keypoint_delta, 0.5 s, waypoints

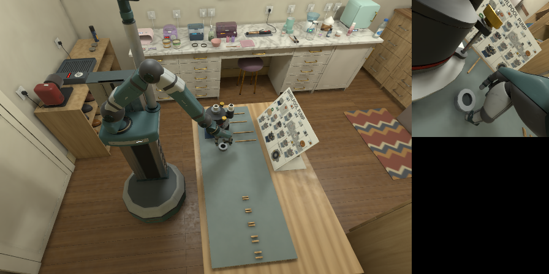R 102 974 727, 0 100 -9, 100 0 7, 42, tips 15 8 124, 15 86 126, 6 43 75. Base. Camera 1921, 0 78 63, 100 0 0

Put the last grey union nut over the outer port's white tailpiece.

R497527510496500500505500502t500500500i500500500m500500499 B500500500
